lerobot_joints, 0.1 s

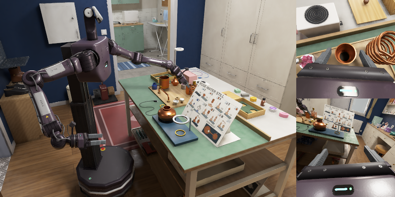R joints 97 140 -136 92 -3 66 -153, 226 -541 964, 90 40 -18, 44 -84 32, 110. L joints 53 32 -45 38 -31 -24 -117, 756 399 865, 64 8 -77, 12 -99 0, 85. Torso joints 783. Base. Camera 576 -1394 1634, -10 89 -45, 99 10 -3
{"right_j1.pos": 97.1, "right_j2.pos": 140.1, "right_j3.pos": -135.7, "right_j4.pos": 92.0, "right_j5.pos": -3.0, "right_j6.pos": 65.7, "right_j7.pos": -152.5, "right_grip.pos": 100, "left_j1.pos": 52.8, "left_j2.pos": 32.1, "left_j3.pos": -44.7, "left_j4.pos": 37.8, "left_j5.pos": -31.4, "left_j6.pos": -23.8, "left_j7.pos": -117.4, "left_grip.pos": 77, "t1.pos": 782.6, "forward.pos": 0.0, "left.pos": 0.0, "turn_left.pos": 0.0}

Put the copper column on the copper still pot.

{"right_j1.pos": 97.2, "right_j2.pos": 140.1, "right_j3.pos": -135.7, "right_j4.pos": 92.0, "right_j5.pos": -3.0, "right_j6.pos": 65.7, "right_j7.pos": -152.5, "right_grip.pos": 100, "left_j1.pos": 52.7, "left_j2.pos": 32.1, "left_j3.pos": -44.6, "left_j4.pos": 37.9, "left_j5.pos": -31.4, "left_j6.pos": -23.7, "left_j7.pos": -117.3, "left_grip.pos": 41, "t1.pos": 782.6, "forward.pos": 0.0, "left.pos": 0.1, "turn_left.pos": 0.0}
